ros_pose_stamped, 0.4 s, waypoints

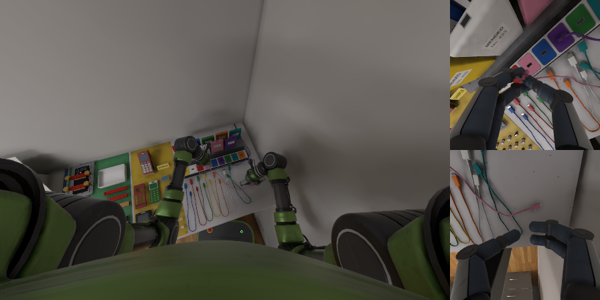R 361 -123 105, 0 0 -100, 35 -94 0, 13, tips 0 -15 130, 12 14 131, -12 14 131. L 466 136 107, 24 4 -97, -44 -89 -15, 0, tips 0 5 143, 12 -8 147, -12 6 142. Base. Head 3 62. Camera 99 3 953, 47 2 -88, 5 -100 0
right_pose: {position: {x: 0.3610, y: -0.1233, z: 0.1046}, orientation: {x: 0.984, y: 0.176, z: -0.001, w: 0.001}}
right_gripper: {position: 0.0127}
right_thumb: {thumb_x: 0.0000, thumb_y: -0.0154, thumb_z: 0.1298}
right_index: {index_x: 0.0115, index_y: 0.0145, index_z: 0.1305}
right_middle: {middle_x: -0.0115, middle_y: 0.0143, middle_z: 0.1307}
left_pose: {position: {x: 0.4655, y: 0.1360, z: 0.1065}, orientation: {x: -0.965, y: 0.231, z: -0.112, w: 0.049}}
left_gripper: {position: 0.0000}
left_thumb: {thumb_x: 0.0000, thumb_y: 0.0054, thumb_z: 0.1429}
left_index: {index_x: 0.0115, index_y: -0.0084, index_z: 0.1472}
left_middle: {middle_x: -0.0115, middle_y: 0.0056, middle_z: 0.1421}
base: {forward: 0.0000, left: 0.0000, turn_left: 0.000}
head: {pan: 0.049, tilt: 1.080}

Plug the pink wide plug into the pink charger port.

right_pose: {position: {x: 0.3590, y: -0.1234, z: 0.1046}, orientation: {x: 0.985, y: 0.175, z: -0.003, w: 0.000}}
right_gripper: {position: 0.0126}
right_thumb: {thumb_x: 0.0000, thumb_y: -0.0157, thumb_z: 0.1301}
right_index: {index_x: 0.0115, index_y: 0.0142, index_z: 0.1304}
right_middle: {middle_x: -0.0115, middle_y: 0.0140, middle_z: 0.1306}
left_pose: {position: {x: 0.4654, y: 0.1380, z: 0.0965}, orientation: {x: -0.966, y: 0.231, z: -0.110, w: 0.048}}
left_thumb: {thumb_x: 0.0000, thumb_y: -0.0263, thumb_z: 0.1191}
left_index: {index_x: 0.0115, index_y: 0.0238, index_z: 0.1272}
left_middle: {middle_x: -0.0115, middle_y: 0.0244, middle_z: 0.1285}
base: {forward: 0.0001, left: -0.0001, turn_left: 0.000}
head: {pan: 0.048, tilt: 1.079}
